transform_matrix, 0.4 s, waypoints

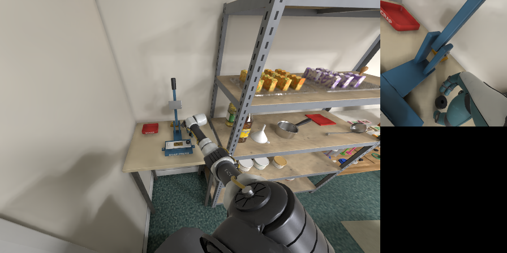R 567 -561 20, 0 0 -100, 93 -38 0, 42, tips 15 18 124, 24 75 125, 6 75 126, -10 41 64, -22 39 58. Base. Head -44 38. Camera 61 -65 658, 56 -54 -63, -69 -72 1
matrix: 0.376 0.926 0.003 0.567 0.926 -0.376 0.002 -0.561 0.003 0.002 -1.000 0.020; gripper: 0.042; thumb: 0.015 0.018 0.124; index: 0.024 0.075 0.125; middle: 0.006 0.075 0.126; ring: -0.010 0.041 0.064; little: -0.022 0.039 0.058
base: 0.000 0.000 0.000
head: -0.764 0.662

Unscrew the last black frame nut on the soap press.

matrix: 0.712 0.703 0.003 0.553 0.703 -0.712 0.003 -0.543 0.004 0.000 -1.000 0.066; middle: 0.006 0.075 0.125; ring: -0.010 0.040 0.066; little: -0.021 0.039 0.060
